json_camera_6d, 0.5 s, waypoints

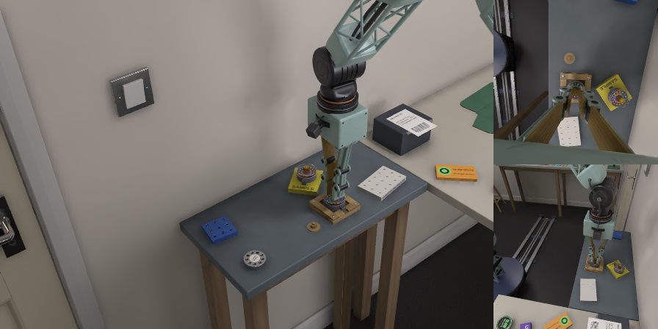R 214 57 1447, 6 80 60, -52 -49 70, 15. Camera 990, -7 -80 -60
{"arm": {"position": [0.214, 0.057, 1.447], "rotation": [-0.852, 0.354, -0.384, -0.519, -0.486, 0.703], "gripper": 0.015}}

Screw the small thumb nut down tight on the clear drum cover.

{"arm": {"position": [0.215, 0.056, 1.446], "rotation": [-0.963, -0.111, 0.247, 0.263, -0.594, 0.760], "gripper": 0.008}}
